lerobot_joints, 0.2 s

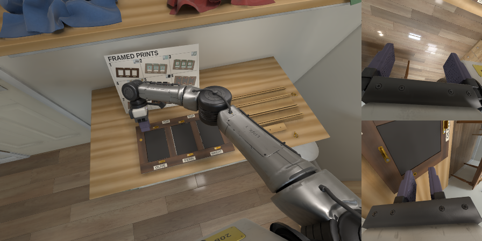R joints 70 -1 -90 51 109 -99 -30, 493 52 920, -64 7 -76, -76 9 64, 26. L joints 35 131 -11 139 134 -84 29, 220 380 1282, 0 0 -100, 0 -100 0, 94. Torso joints 475. Base. Head -20 66. Camera 216 -20 1521, 38 -14 -91, -34 -94 0
{"right_j1.pos": 70.5, "right_j2.pos": -0.7, "right_j3.pos": -90.0, "right_j4.pos": 51.4, "right_j5.pos": 108.9, "right_j6.pos": -99.0, "right_j7.pos": -30.4, "right_grip.pos": 28, "left_j1.pos": 35.4, "left_j2.pos": 131.4, "left_j3.pos": -10.9, "left_j4.pos": 139.0, "left_j5.pos": 134.4, "left_j6.pos": -83.7, "left_j7.pos": 29.2, "left_grip.pos": 100, "t1.pos": 475.0, "forward.pos": 0.0, "left.pos": 0.0, "turn_left.pos": 0.0, "pan.pos": -19.9, "tilt.pos": 66.0}

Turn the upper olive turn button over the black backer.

{"right_j1.pos": 71.4, "right_j2.pos": 4.0, "right_j3.pos": -91.9, "right_j4.pos": 60.2, "right_j5.pos": 102.0, "right_j6.pos": -91.8, "right_j7.pos": -27.7, "right_grip.pos": 28, "left_j1.pos": 35.3, "left_j2.pos": 131.4, "left_j3.pos": -10.9, "left_j4.pos": 139.1, "left_j5.pos": 134.4, "left_j6.pos": -83.7, "left_j7.pos": 29.3, "left_grip.pos": 100, "t1.pos": 475.0, "forward.pos": 0.0, "left.pos": 0.0, "turn_left.pos": 0.0, "pan.pos": -19.9, "tilt.pos": 66.0}
